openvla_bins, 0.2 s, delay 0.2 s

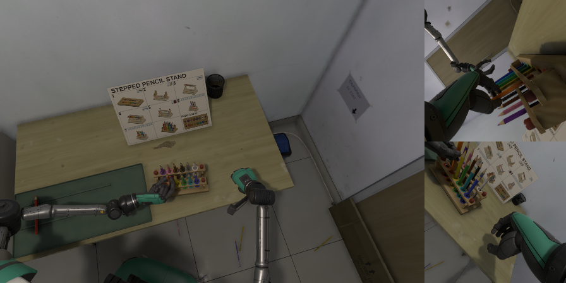R 108 172 1071, 9 38 92, -50 -78 37, 24, tips 15 27 124, 21 66 125, 4 66 126, -13 67 122, -28 69 110. L -174 153 1083, 47 -76 46, -88 -44 18, 5, tips 16 -36 124, 25 -57 126, 7 -57 126, -10 -43 56, -22 -42 51. Base. Camera 1937, 1 -44 -90

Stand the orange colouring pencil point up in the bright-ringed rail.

128 128 128 128 128 128 64 128 128 128 128 128 128 128 128 128 128 128 128 128 128 128 128 131 134 128 128 128 0 128 128 128 128 128 128 128 128 128 128 128 128 128 128 128 128 128 128
